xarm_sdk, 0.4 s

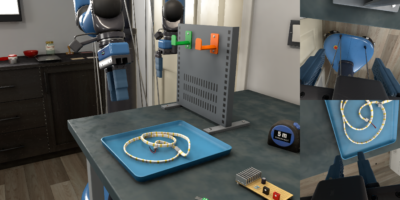R 678 -256 120, 30 1 -95, 95 9 30, 30. L 388 42 96, 0 0 -100, 0 -100 0, 94. Camera 1342 -460 323, -88 38 -30, 40 92 -1
right.set_servo_cartesian([677.8, -256.2, 120.4, 162.7, 0.8, 95.3])
right.set_gripper_position(275)
left.set_servo_cartesian([387.6, 42.3, 96.1, 179.9, 0.0, 0.1])
left.set_gripper_position(850)

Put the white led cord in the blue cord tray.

finish()
